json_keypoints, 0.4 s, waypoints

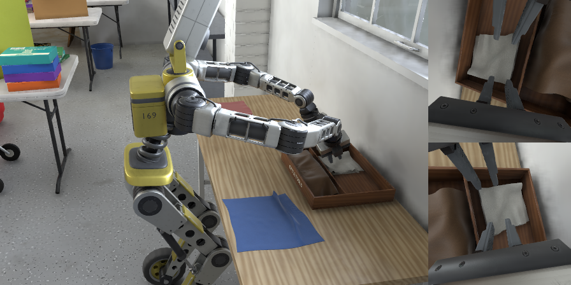R 608 -90 71, 37 38 -85, 92 -3 39, 25. L 602 7 72, 37 -25 -89, -92 3 -39, 25. Base. Camera -98 -1363 866, 17 87 -47, 98 -19 0
{"right": {"points": [563.2, -135.7, 172.6, 587.4, -89.3, 62.3, 628.6, -90.6, 79.9]}, "left": {"points": [557.4, 37.7, 179.2, 581.4, 8.0, 63.3, 622.6, 6.8, 80.8]}, "base": [0.0, 0.0, 0.000]}

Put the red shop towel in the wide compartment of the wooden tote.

{"right": {"points": [542.3, -147.9, 259.0, 551.2, -101.7, 146.2, 595.8, -103.1, 158.6]}, "left": {"points": [545.6, 49.2, 265.2, 553.3, 19.6, 146.7, 599.3, 18.3, 159.6]}}
